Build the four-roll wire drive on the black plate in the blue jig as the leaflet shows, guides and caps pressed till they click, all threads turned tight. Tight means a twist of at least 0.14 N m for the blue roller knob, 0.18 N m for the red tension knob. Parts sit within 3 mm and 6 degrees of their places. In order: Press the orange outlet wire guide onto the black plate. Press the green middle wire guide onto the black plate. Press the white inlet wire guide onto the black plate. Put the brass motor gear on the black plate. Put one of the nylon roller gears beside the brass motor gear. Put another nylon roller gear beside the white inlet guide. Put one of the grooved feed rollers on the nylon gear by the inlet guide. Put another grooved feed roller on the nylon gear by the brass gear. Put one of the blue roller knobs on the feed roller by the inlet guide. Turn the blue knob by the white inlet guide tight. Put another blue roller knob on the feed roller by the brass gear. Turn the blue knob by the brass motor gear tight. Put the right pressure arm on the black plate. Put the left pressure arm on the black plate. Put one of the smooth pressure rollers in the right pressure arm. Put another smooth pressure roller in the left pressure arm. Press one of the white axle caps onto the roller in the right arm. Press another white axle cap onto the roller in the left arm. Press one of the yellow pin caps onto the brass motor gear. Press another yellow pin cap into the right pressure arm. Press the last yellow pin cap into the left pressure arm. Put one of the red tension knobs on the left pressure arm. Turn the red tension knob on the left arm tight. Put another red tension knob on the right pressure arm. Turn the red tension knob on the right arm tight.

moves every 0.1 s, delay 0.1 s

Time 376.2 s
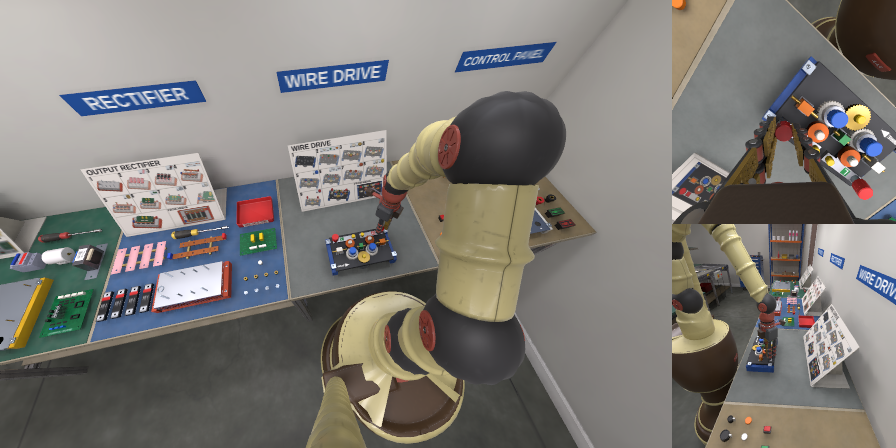C559 R547695361500600500433500426025e546542298

R501498499500546500500
R501498499500537500500
R501498499500523500500
hold
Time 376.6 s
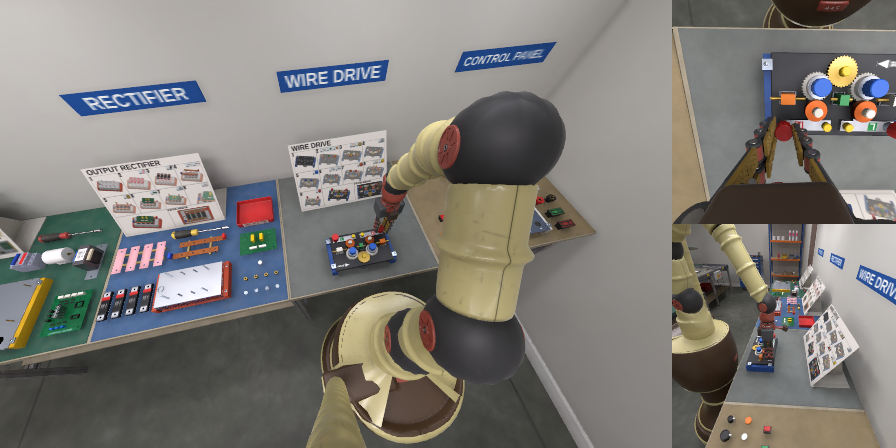C559 R547695361500600500403500478025e546542298

hold
hold
R501498499500500500510
R501498499500500500509
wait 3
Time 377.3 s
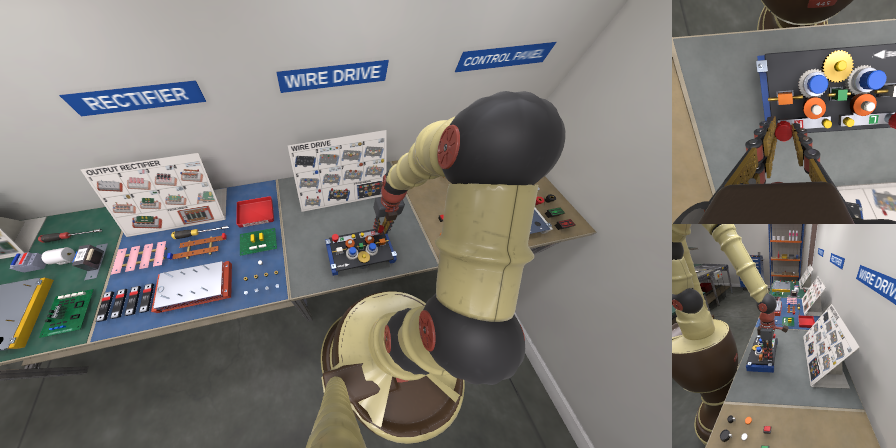C559 R547695361500600500402500482026e545542298

hold
R500499499500495500500
R500499499500483500500
R501499499500470500500
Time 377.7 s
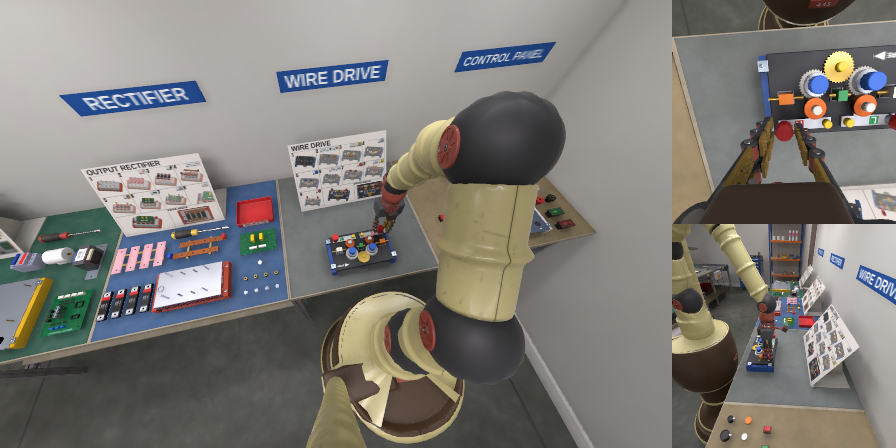C559 R547695361500600500402500479034e545542298

R501499499500458500500
R501498499500450500500
R500498499500447500500
R500498499500447500500
